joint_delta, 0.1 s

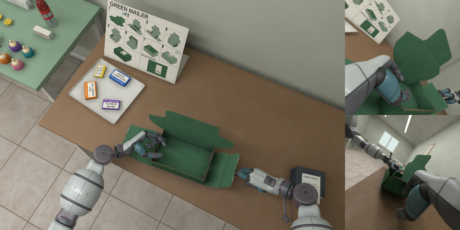R joints 46 52 -53 74 133 -60 -94, 652 -289 82, 9 46 -88, 17 87 47, 31, tips 21 23 153, 22 93 154, 8 54 92. L joints 13 12 -4 87 90 -48 4, 646 75 77, 3 -98 -17, -100 -4 3, 17, tips 28 -31 151, 25 -81 150, 9 -56 78. Torso joints 561. Base. Camera 340 -93 1260, 37 14 -92, 37 -93 0

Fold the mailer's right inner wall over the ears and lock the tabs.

R496451515443557439431476t501510498i501490498m500500498 L503495503483512494487501t494499500i498496501m500500500 B500500500
